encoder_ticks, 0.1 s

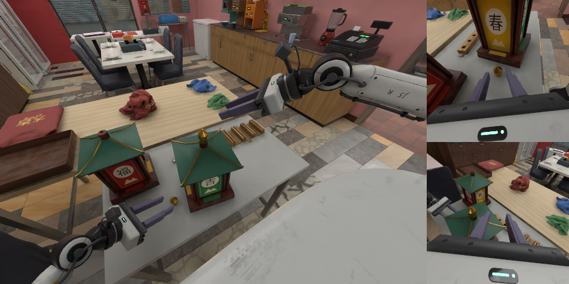R joints 98 100 -90 131 -82 42 -5, 456 -290 349, 68 47 -57, 57 -82 0, 46. L joints 14 31 -42 103 -114 46 -42, 425 -8 49, 25 -78 -57, -95 -31 0, 48. Torso joints 398. Base. Head -32 45. Camera 139 -43 609, 60 -37 -71, -53 -85 0
3168,3183,1023,3540,1117,2524,1995,46,2211,2401,1569,3223,753,2576,1568,48,398,0,0,2048,1685,2561

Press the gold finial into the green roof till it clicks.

3168,3183,1022,3540,1117,2523,1995,46,2222,2368,1552,3189,728,2569,1567,48,398,0,0,2048,1687,2561
